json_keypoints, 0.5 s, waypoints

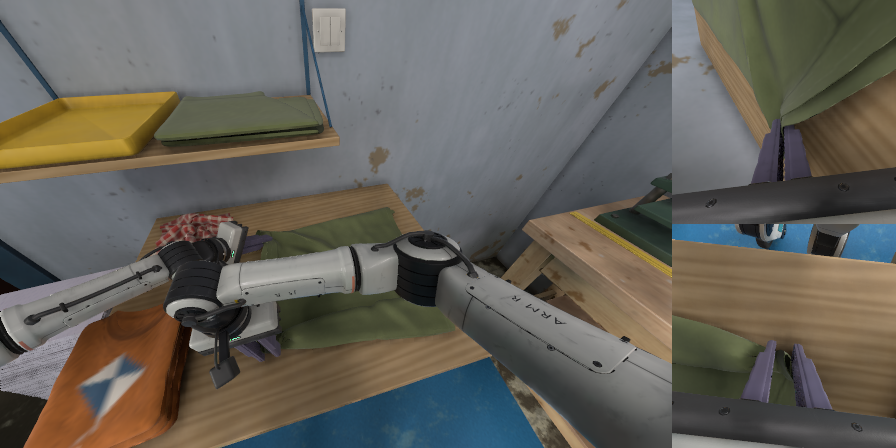R 327 117 859, 2 -14 -99, -14 98 -14, 22. L 635 156 874, 70 -43 -57, -44 37 -82, 3. Base. Head -6 43. Camera 152 -8 1373, 73 -7 -68, -10 -100 0
{"right": {"points": [324.4, 133.1, 977.9, 330.1, 95.8, 862.0, 324.2, 137.4, 856.2]}, "left": {"points": [550.8, 208.0, 943.1, 629.4, 160.6, 864.8, 639.8, 151.9, 884.1]}, "base": [0.0, 0.0, 0.000], "head": [-0.099, 0.750]}

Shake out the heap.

{"right": {"points": [322.6, 136.4, 985.8, 327.9, 102.3, 868.6, 321.1, 148.0, 864.2]}, "left": {"points": [550.8, 208.0, 942.9, 629.1, 161.0, 864.0, 640.2, 151.7, 884.6]}}
